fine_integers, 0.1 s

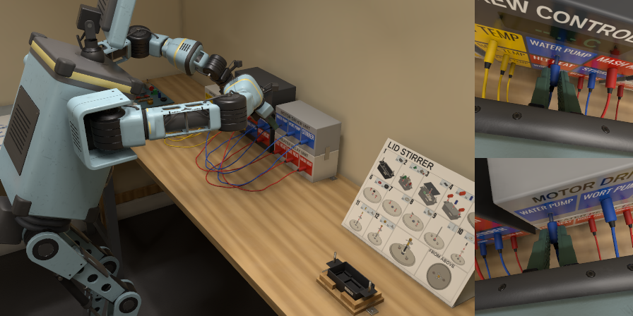R 701 -91 156, 60 0 -80, -1 -100 -1, 12. L 701 112 171, 61 0 -79, 0 -100 1, 12. Base. Camera -340 -1568 970, 46 76 -47, 86 -51 0
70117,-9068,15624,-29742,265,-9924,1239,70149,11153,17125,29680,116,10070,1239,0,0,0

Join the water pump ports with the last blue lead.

71449,-9171,15619,-29711,272,-10007,39,71496,11272,17020,29646,128,10185,39,-13,2,0
